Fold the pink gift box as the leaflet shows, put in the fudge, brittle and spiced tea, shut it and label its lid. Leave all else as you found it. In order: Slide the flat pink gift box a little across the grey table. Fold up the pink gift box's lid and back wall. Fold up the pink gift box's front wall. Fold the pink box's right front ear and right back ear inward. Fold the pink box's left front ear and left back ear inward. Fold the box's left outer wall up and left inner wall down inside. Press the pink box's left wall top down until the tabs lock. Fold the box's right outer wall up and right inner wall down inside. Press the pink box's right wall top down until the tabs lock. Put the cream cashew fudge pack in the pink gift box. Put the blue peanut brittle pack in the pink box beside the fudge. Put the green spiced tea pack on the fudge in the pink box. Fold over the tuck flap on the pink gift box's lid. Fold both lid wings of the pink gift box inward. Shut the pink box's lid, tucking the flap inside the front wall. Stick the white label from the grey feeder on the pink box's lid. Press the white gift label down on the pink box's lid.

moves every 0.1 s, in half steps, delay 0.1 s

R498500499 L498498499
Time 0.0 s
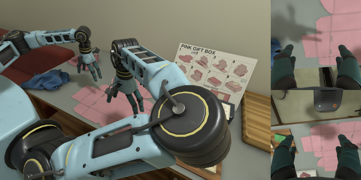C539 R496602350500600500417500555112t519434631i519566631m481566631r481434631e523542278 L442619425500600500583500445112t519566631i519434631m481434631r481566631e367574415

L501500496498500499500
L506504487494502495500
L516508472486506488500e497504500
L528512452476508479500e494504500
L540512432465508470500e487502500
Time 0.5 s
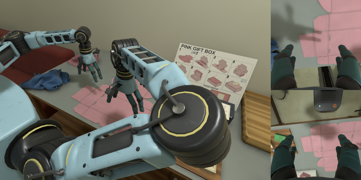C539 R496602350500600500417500555112t519434631i519566631m481566631r481434631e523541278 L444620422504600494582493443112t519566631i519434631m481434631r481566631e366575415

L553506414456506459500e484506500
L563494399445502450500e477506499
Re499498502 L571476390435494444500e477508499
L577454395426482439500e473512498
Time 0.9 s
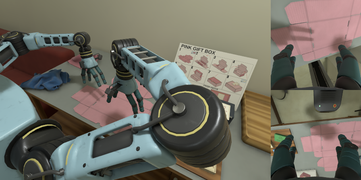C539 R496602350500600500417500555112t519434631i519566631m481566631r481434631e523541278 L455621405528590466574458447112t519566631i519434631m481434631r481566631e363575415

Re497498500 L581432414420468434500e469514497
R498498499e497498503 L582418447416450436500e466514497
Re502504501 L578418495413430444500e463514494
Re503504503 L568436550415410458500e461516493
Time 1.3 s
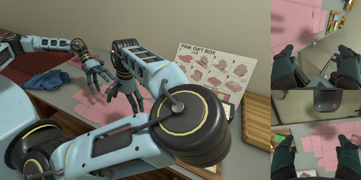C539 R496602350500600500417500555112t519434631i519566631m481566631r481434631e522541278 L471608390566548442555417495112t519566631i519434631m481434631r481566631e358577415

L548472601416394478500e460518495
Re500498503 L525510634415382501500e464514493
L504528646405378519500e475502495
L486536636396380529500e493486496
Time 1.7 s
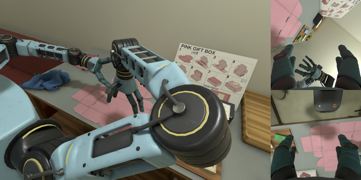C539 R496602350500600500417500555112t519434631i519566631m481566631r481434631e523541278 L480603409597517482525429566112t519566631i519434631m481434631r481566631e352578413

L465548612391384538500e506476500
L435558592398386542500e506472500
L404552584413390546500
L378530577430400548500
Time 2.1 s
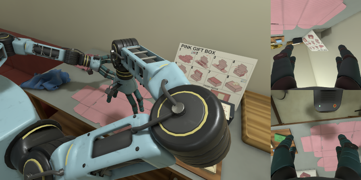C539 R496602350500600500417500555112t519434631i519566631m481566631r481434631e523541278 L473612431584545531472486595112t519566631i519434631m481434631r481566631e351574413

L365508556440414551500
L364494526446428551500
L373486494447444549500
L387484475451458545500
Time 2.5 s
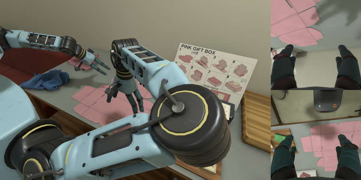C539 R496602350500600500417500555112t519434631i519566631m481566631r481434631e523541278 L449615441544579542429502570112t519566631i519434631m481434631r481566631e348567411

L400484469456470542500
L416486472463482534500
L433490477469490526500
L453494484477496517500
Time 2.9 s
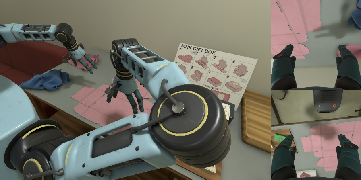C539 R496602350500600500417500555112t519434631i519566631m481566631r481434631e523541278 L431613436518595524418501557112t519566631i519434631m481434631r481566631e345565410

hold
hold
L497498497
hold
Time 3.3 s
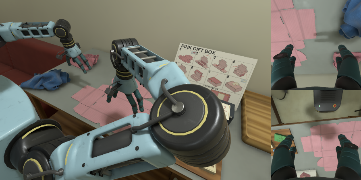C539 R496602350500600500417500555112t519434631i519566631m481566631r481434631e523541278 L426612435512598517417500556112t519566631i519434631m481434631r481566631e345565410

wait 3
L500498497
hold
L498498496
hold
hold
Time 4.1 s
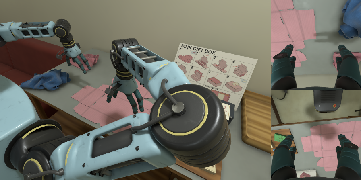C539 R496602350500600500417500555112t519434631i519566631m481566631r481434631e523541278 L426612434512598517417500556112t519566631i519434631m481434631r481566631e345565410

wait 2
R493500499502498504500
R480504504502496513500
R460510513508492525500e506510505
R439512522512490539500e509514505
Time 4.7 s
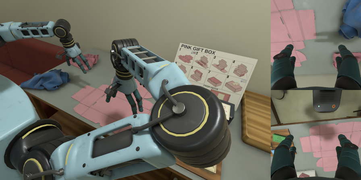C539 R494602351495600501416495554112t519434631i519566631m481566631r481434631e523542279 L426612434512598517417500556112t519566631i519434631m481434631r481566631e345565410

R419510530518488552500e510518503
R404500541526490565500e516526503
R397484556536496575500e519532503
R402466571545504583500e520538501
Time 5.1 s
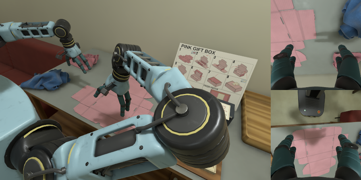C539 R478604358463592511420462546112t519434631i519566631m481566631r481434631e525546280 L426612434512598517417500556112t519566631i519434631m481434631r481566631e345565410

R420450590551518585500e521542500
R454438606555538584500e523548498
R499438621553558577500e524550494
R557454628548580564500e522554493
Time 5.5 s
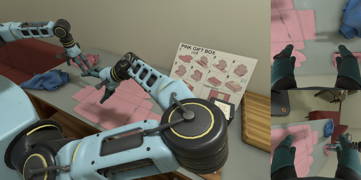C539 R464594376428554543457416534112t519434631i519566631m481566631r481434631e529553280 L426612434512598517417500556112t519566631i519434631m481434631r481566631e345565410

R609480625539594547500e519554493
R634498605529592522500e514542496
R631512578516580493500e509526502
R617526551501564472500e503514508
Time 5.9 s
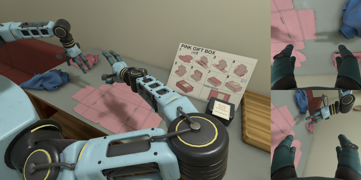C539 R483589398453523585496403524112t519434631i519566631m481566631r481434631e531559280 L426612434512598517417500556112t519566631i519434631m481434631r481566631e344565410

R600546528484550460500e502510513
R582570502464536456500e501506514
R561588478447520457500e502504513
R546590458438506455500e500504518
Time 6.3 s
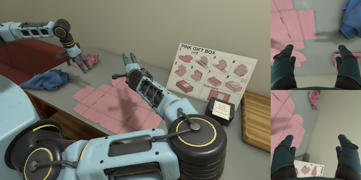C539 R502599403487541590482410539112t519434631i519566631m481566631r481434631e532561282 L426612434512598517417500556112t519566631i519434631m481434631r481566631e344565410

R550574448435492447500e500504518
R564550441434482438500e501506514
R569528432434474438500e501508514
R564512426435468447500e501508514
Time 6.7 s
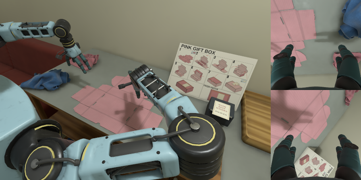C539 R513612393503574567453442567112t519434631i519566631m481566631r481434631e532562283 L426612434512598517417500556112t519566631i519434631m481434631r481566631e344565410

R551504422436464458500e502510513
R537498423441462471500e501506511
R524494429449464480500e500504513
R515490439456468486500e501504508
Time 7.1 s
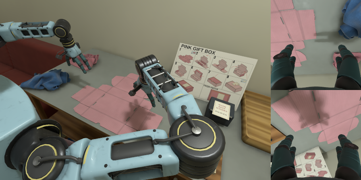C539 R522613379512592537428482567112t519434631i519566631m481566631r481434631e532564284 L426612434512598517417500556112t519566631i519434631m481434631r481566631e344565410

R510490451465472491500e501504508
R506492463474480496500e499502510
R504494477483488498500
hold
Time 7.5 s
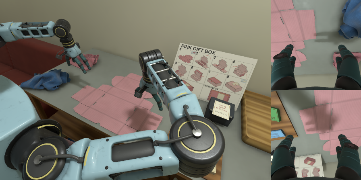C539 R524612370511597519418498557112t519434631i519566631m481566631r481434631e532564285 L426612434512598517417500556112t519566631i519434631m481434631r481566631e344565410

hold
hold
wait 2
R498498496
hold
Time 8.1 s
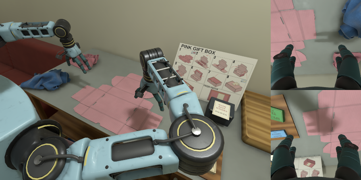C539 R524612369511598517417500556112t519434631i519566631m481566631r481434631e532564285 L426612434512598517417500556112t519566631i519434631m481434631r481566631e344565410

hold
hold
B499499501
B491494507
B479485516
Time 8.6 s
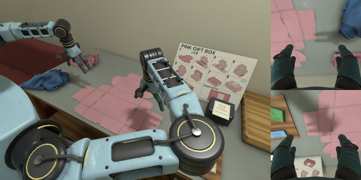C539 R524612369511598517417500555112t519434631i519566631m481566631r481434631e532564284 L426612434512598517417500555112t519566631i519434631m481434631r481566631e344565407

B469476523
B465473526
R502500491 B469476523
B479484516
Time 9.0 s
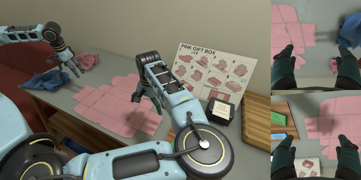C539 R519611359510598518413500549112t519434631i519566631m481566631r481434631e535564276 L417611417511598519413500550112t519566631i519434631m481434631r481566631e337565385

hold
hold
hold
hold
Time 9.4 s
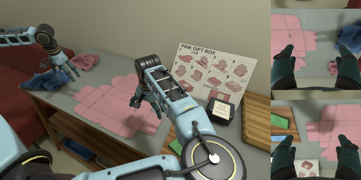C539 R519612359509598518412500548112t519434631i519566631m481566631r481434631e535564275 L416613415510598518412500548112t519566631i519434631m481434631r481566631e337565382

hold
R499496492
hold
hold
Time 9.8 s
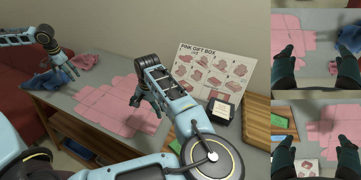C539 R519612358510598518412500548112t519434631i519566631m481566631r481434631e535564275 L415612414510598518412500548112t519566631i519434631m481434631r481566631e337565382

hold
hold
hold
hold
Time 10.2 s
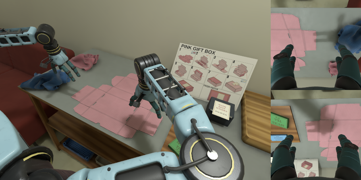C539 R519612358510598518412500548112t519434631i519566631m481566631r481434631e535564275 L415612414510598518412500548112t519566631i519434631m481434631r481566631e337565382

R479520527496500502500 L519510540499500502500t500492500i500508500m500508500r500492500
R461540558492500503500 L540522582496500502500t500488500i500512500m500512500r500488500
R448554579489500507500 L554532612t500489500i500512500m500512500r500489500
R444558584489500507500 L553532611496498502500t500489500i500511500m500511500r500489500
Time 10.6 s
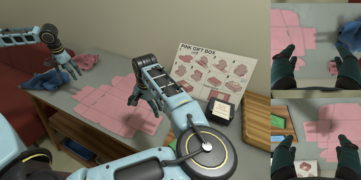C539 R515616364508599514412500548112t519434631i519566631m481566631r481434631e532565286 L420614423509598516412500548098t519557631i519442631m481442631r481558632e347566386

R442556580490500505500 L534520574t500489500i500511500m500511500r500489500
R442554577490500505500e448516598 L515506531t500489500i500511500m500511500r500489500
R442554577492500506500 Lt500489500i500511500m500511500r500489500e510494501
R442554580492500506500 Lt500496500i500504500m500504500r500491500
